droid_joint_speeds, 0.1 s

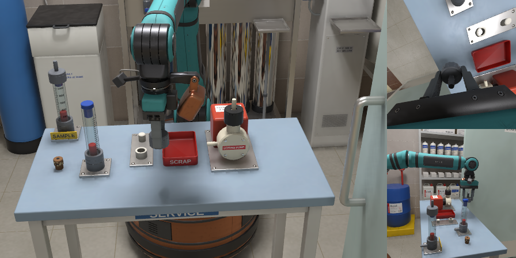R joints 19 16 75 0 88 -91, 793 -261 998, 1 0 -100, -95 31 -1, 45. Camera 1802 -422 1610, -84 20 -50, 24 97 -2

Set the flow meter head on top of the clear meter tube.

[0.29, -0.06, -0.21, -0.03, 0.30, -1.72, 0.68]
